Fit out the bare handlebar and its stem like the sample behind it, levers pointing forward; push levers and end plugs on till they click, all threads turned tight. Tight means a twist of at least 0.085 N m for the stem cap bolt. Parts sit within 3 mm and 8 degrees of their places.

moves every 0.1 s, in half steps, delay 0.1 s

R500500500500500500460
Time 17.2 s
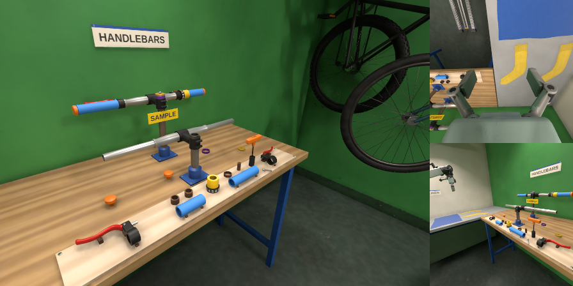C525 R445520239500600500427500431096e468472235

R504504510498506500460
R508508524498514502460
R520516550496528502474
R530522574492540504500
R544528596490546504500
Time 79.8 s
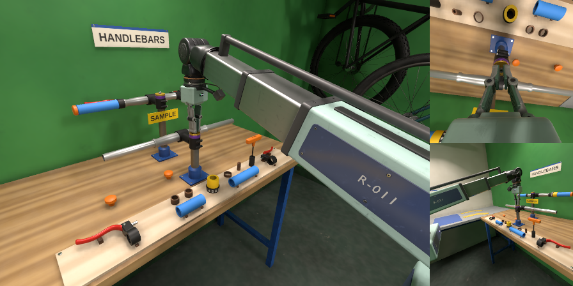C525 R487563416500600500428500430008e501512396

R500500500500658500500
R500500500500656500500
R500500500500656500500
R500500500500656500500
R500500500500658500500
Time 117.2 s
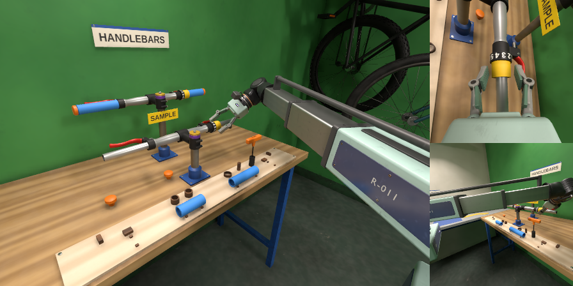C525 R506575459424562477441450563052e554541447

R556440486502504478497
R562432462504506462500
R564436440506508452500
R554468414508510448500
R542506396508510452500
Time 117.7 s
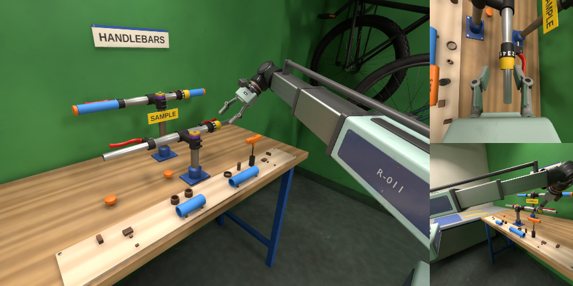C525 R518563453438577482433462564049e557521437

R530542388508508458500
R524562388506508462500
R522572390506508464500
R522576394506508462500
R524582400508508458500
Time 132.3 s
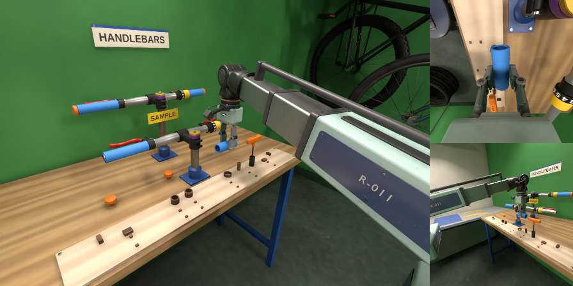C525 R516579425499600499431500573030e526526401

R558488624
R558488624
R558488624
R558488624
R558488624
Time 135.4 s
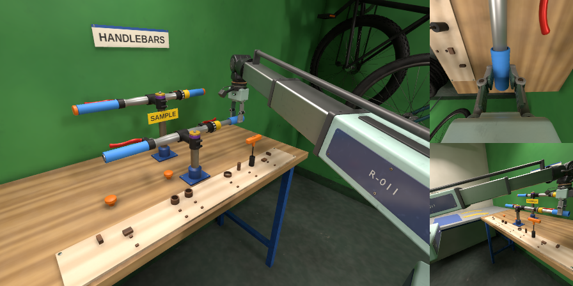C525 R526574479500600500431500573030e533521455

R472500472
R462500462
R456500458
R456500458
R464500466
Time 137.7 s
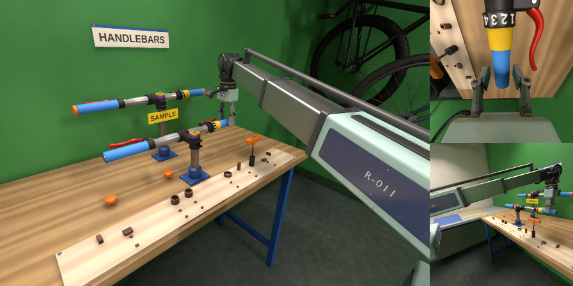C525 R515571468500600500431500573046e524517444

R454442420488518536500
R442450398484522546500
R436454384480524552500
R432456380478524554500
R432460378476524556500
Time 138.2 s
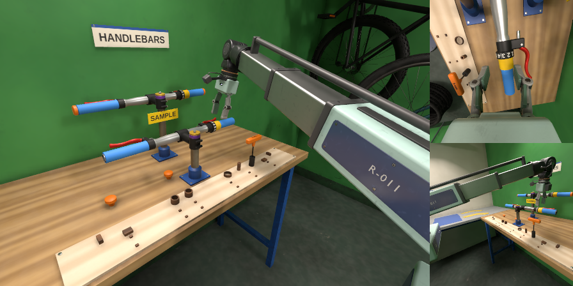C525 R506561453476597495442490581049e528511433

R430464378474524554500
R432476376474522552500
R432490374476518546500
R434512376482512534500
R434528378486508522500
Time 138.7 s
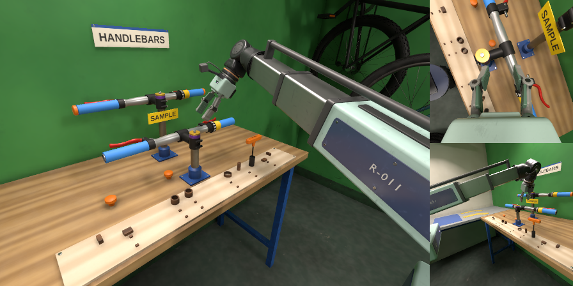C525 R490554425439578486462487591049e534517408

R436546382490506514500
R438558388492504510500
R436566394494504510500
R432572402494502510500
R424576412492504516500
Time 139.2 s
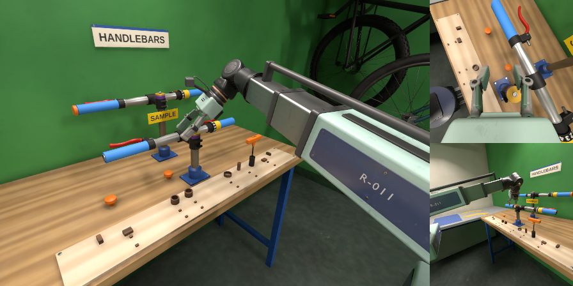C525 R478563404432571484466489593049e528527391

R418580424488506520500
R410584436484508524500
R406586444482508524500
R402586450482508526500
R404586454484508524500
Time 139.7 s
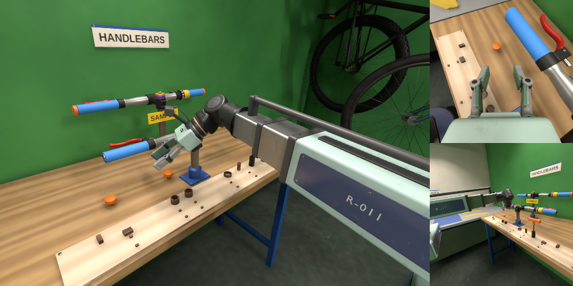C525 R461580388422560481471493596049e519547378

R412578460484506522500
R424568466486504520500
R444552476490504514500
R462536484494502510500
R480520492
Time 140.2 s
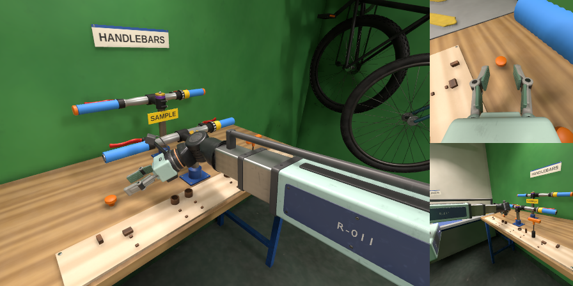C525 R443596379413544479476499597049e508568372

R490508496
hold
hold
hold
R484508498
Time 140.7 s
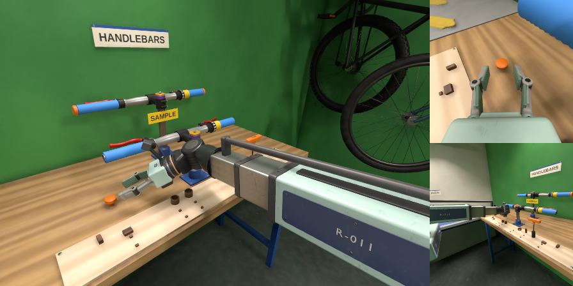C525 R441598379412543479476500597049e507570372

R468516494
R454522490
R452524490
R460520490
R470514494500502500469
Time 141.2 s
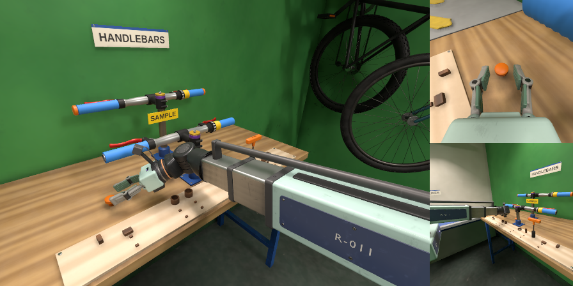C525 R434601377412543479476500597049e501572371

R484506496
hold
hold
hold
hold
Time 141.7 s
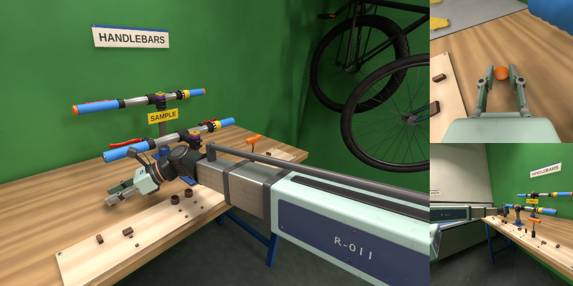C525 R431602376412543480477500597030e498574370

R500484500
R500466498502500498500
R500448488512500490500
R502442474522502478500
R504440458534502466500
R504440450540502458500
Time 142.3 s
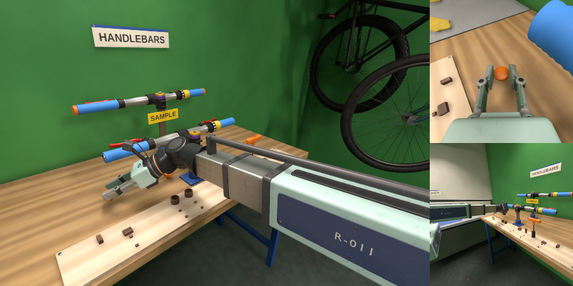C525 R431595374415550483477494597030e496561364

R504438446544500454500
R498436448544498452500
R480430452542498452500
R460428458540496452500
R452444476538496450500
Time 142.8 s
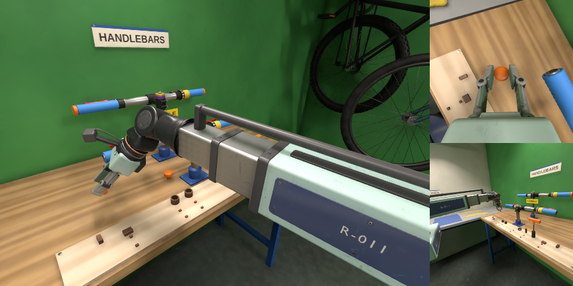C525 R430581363437578502471474592030e484537346

R456462498536494446500
R464482518534492444500
R470490528534492442500
R472496534532490440500
R474498534530490440500
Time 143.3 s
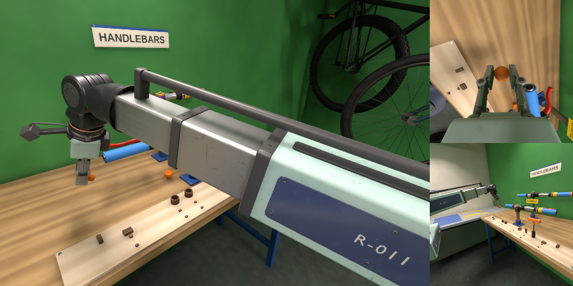C525 R422575364470593521455467583030e458526341

R472498536526490438500
R474498534524490438500
R478498532522492440500
R486498530518492446500
R500498530512496462500
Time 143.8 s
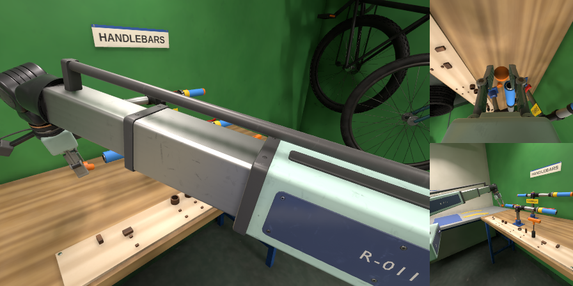C525 R417574371509592537436477573030e432526340

R510498530
R512498524502500492500
hold
R502500504
hold
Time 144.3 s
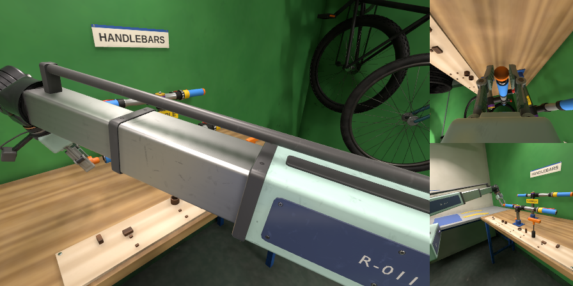C525 R418574376520589541433483572030e429527343

hold
R506500506
R514500512498498502500
R518498518
R518498518
R516500516
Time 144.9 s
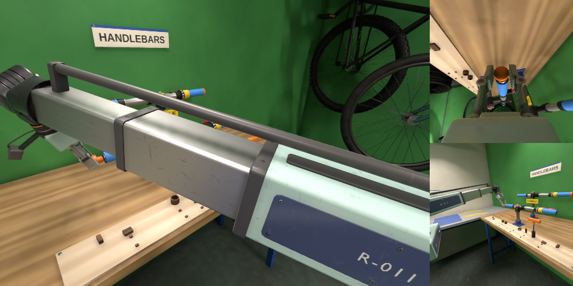C525 R420574378519589540432483571030e432526345

R516500516
R516500516
R516500516
R516500516
R518500516
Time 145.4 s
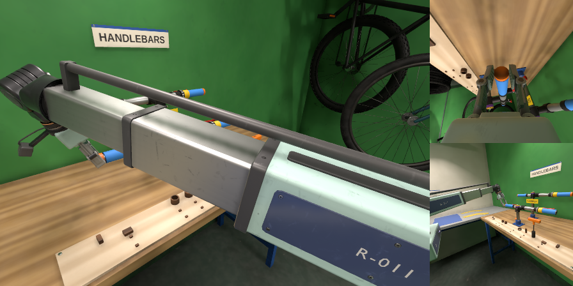C525 R422574380519590540432483571030e434526347

R522500520
R524500524
R524502524
hold
R524502522
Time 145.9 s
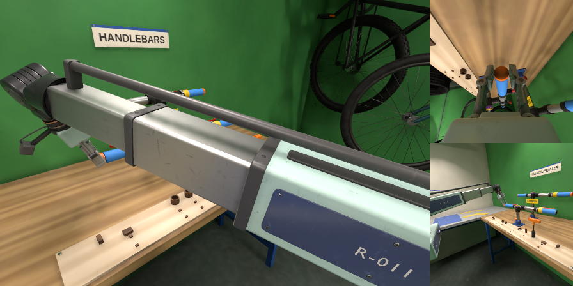C525 R423574381517591539432483571030e436526348

hold
R524502522
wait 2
R514502512502502498500
R504500502500500500515
R502500500
hold
R494502494
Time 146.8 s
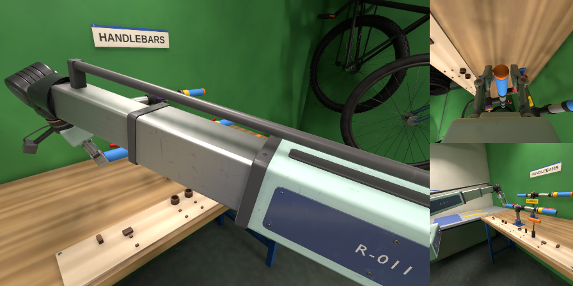C525 R424574382517591538432483571045e436526349

R496498496
R496482492
R498466482500498500503
R522458470504488496500
R552464462508476494500
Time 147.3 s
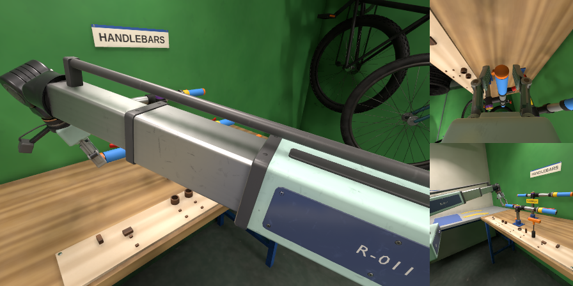C525 R423572380517591539431483571045e435524347

R588490470514460488500
R610520484518450484500
R614554508522444480500
R606576528524442478500
R598586550524442474500
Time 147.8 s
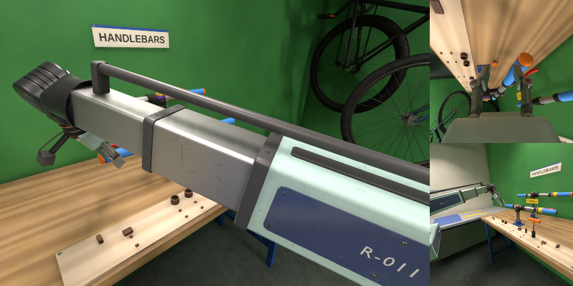C525 R441573376511584553412484544048e460531335

R590586566524446474500
R578578584520456476500
R568568598516466482500
R552554602512476486500
R540542594510482490500
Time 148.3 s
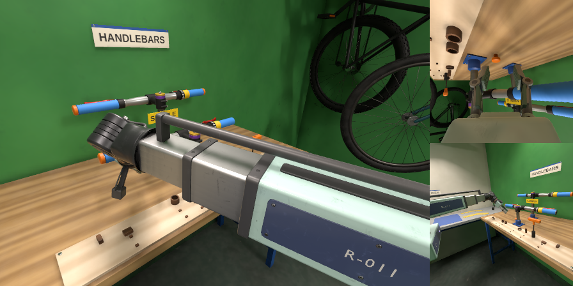C525 R458589391504574567401496511048e479549342

R528528574508488492500
R518518552506492494500
R510508528
R504504512
hold
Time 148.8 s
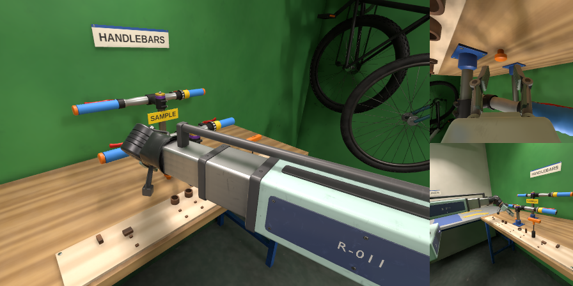C525 R463594404502571571400500503048e482553349

hold
R500500500
hold
R500506508
R500518520
R502530532
R502538540
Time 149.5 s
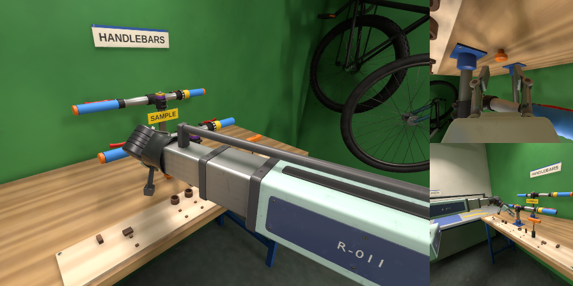C525 R463596406503571571400500503048e482555352

R502536538500498500500
R500528530
R500520518500500500469
R500510508
hold
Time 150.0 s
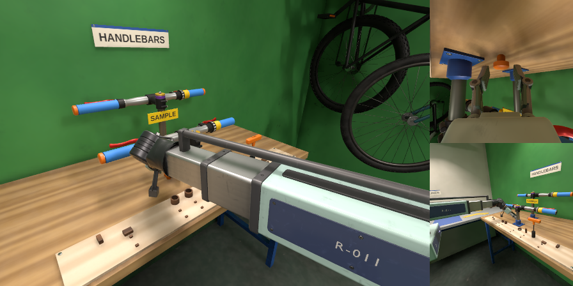C525 R464602412502571571400500503048e482560356

hold
hold
hold
hold
hold
R500488488
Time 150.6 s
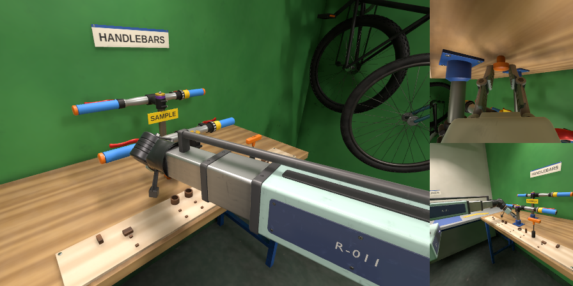C525 R464602412502571571400500503030e482560357

R502474476500500502500
R516452462494500510500
R536436456488500520500
R562424460478500532500
R582420464472500542500
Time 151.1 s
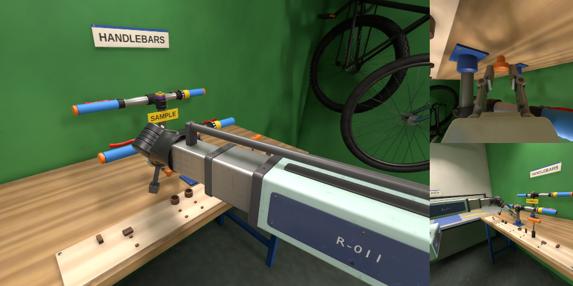C525 R467594406498573568400494503030e486554353

R594416470466500550500
R598416472462502552500
R598414472460502550500
R598414472456504548500
R598416474454504546500
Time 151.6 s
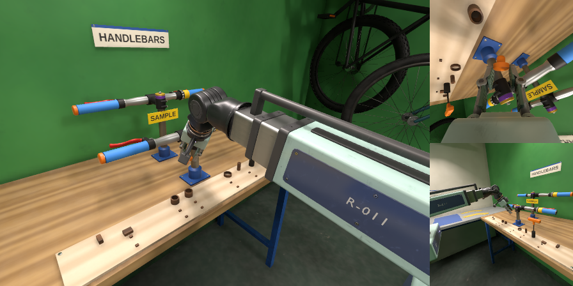C525 R488575399469583546409459512030e522532354

R598418482452504546500
R596426502450504542500
R592434528450502538500
R584448560456502532500
R578460586460502526500
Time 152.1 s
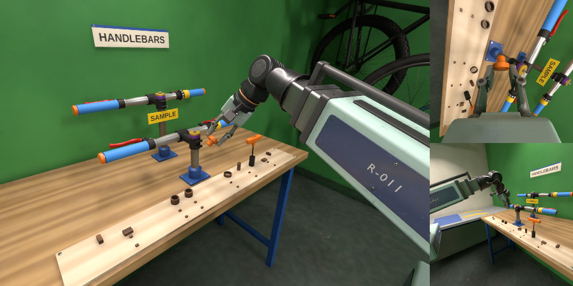C525 R508560401445581518425442531030e549521368

R570474606466502520500
R564482618468500518500
R558488622470500516500
R558488624468500516500
R556488622468500514500
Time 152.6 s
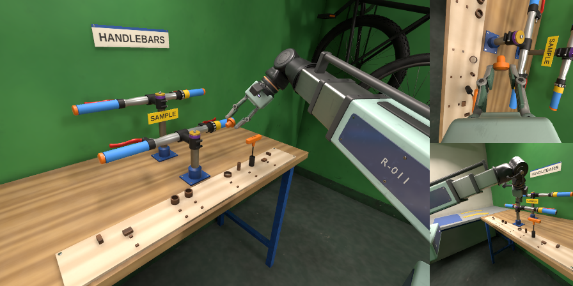C525 R521556424434575500433441545030e564519400

R558488622468500514500
R556490622468500514500
R556494624468500514500
R548504626468500512500
R538516626470498510500
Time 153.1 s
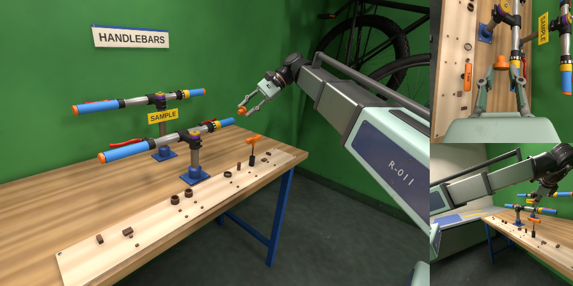C525 R533554449426566484439446559030e577521434

R524538624480498506500
R512554620
R500572614496500502500
R490580606
R484582596
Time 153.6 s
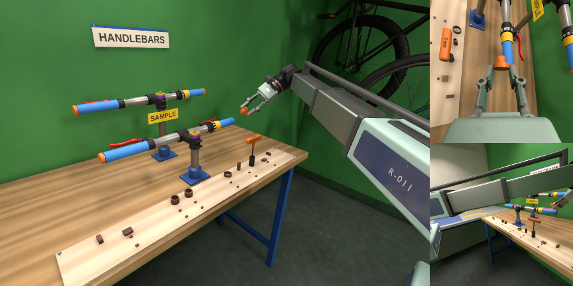C525 R536565473424561477440450563030e580532462

R480572580
R476552548
R474532516
R478514498
hold
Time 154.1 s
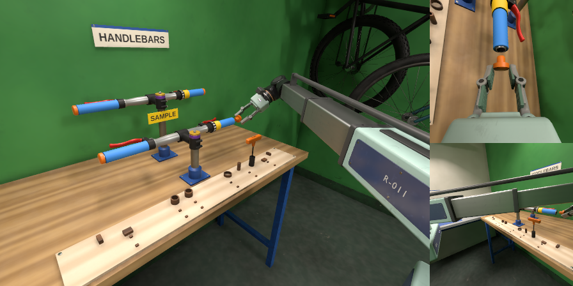C525 R531575483424561477440450563030e576542471

hold
hold
hold
R494500494502500498500
R488502488502502498500
R482502484
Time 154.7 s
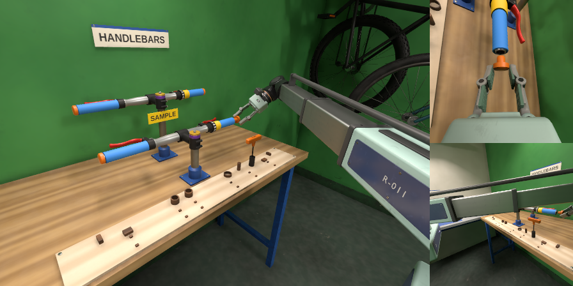C525 R530576483425562477440450563030e575542471

R482502484
R484500484
R482500484
R480502482
R482502486
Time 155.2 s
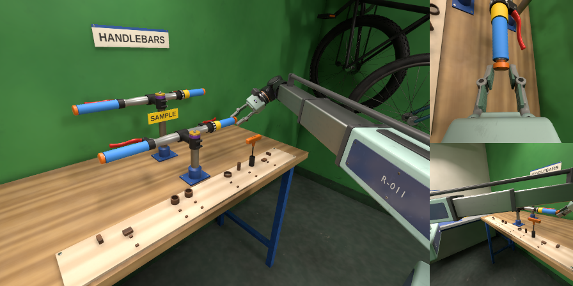C525 R526576479425562478441450563030e571541466

R484502486
R480502484
R476502480
R474502476
hold
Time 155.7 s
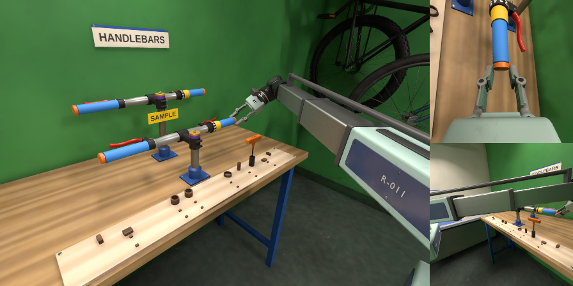C525 R526575478425562479441450563030e571541465

hold
hold
R488502488
R500500498500500500515
R502500500
hold
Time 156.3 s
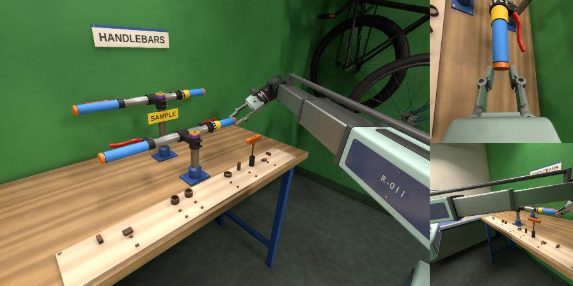C525 R526575478425563479441450563033e571541465

hold
hold
hold
R502498502500500500505
R512490504
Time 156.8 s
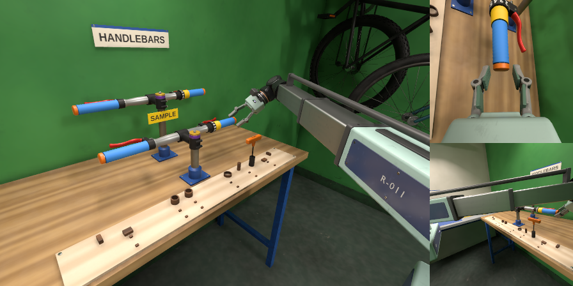C525 R526575478425563480441450563050e571541465

R524480506
R540466500
R552454490
R560446470
R562442452
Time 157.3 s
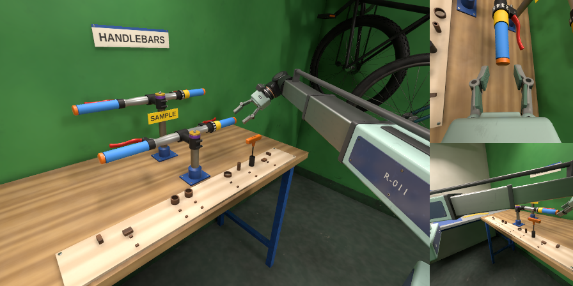C525 R534568477425563480441450563050e578535464

R558448446
R548456450
R534468462
R524478476
R514488486
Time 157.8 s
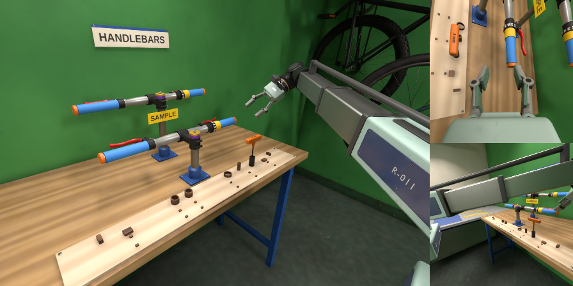C525 R543560468425563480441450563050e585528455

hold
hold
hold
hold
hold
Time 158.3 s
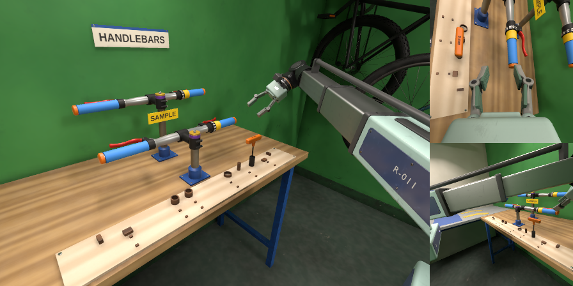C525 R544559467425563480441450563050e587526454

hold
hold
hold
hold
hold
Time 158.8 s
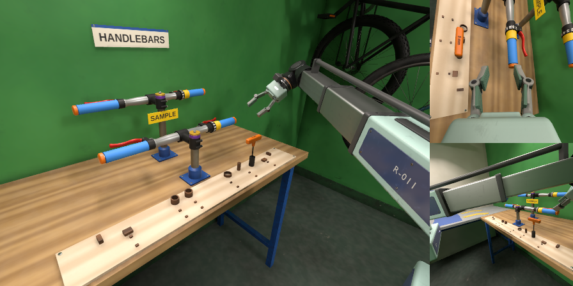C525 R544559467425563480441450563050e587527454

done
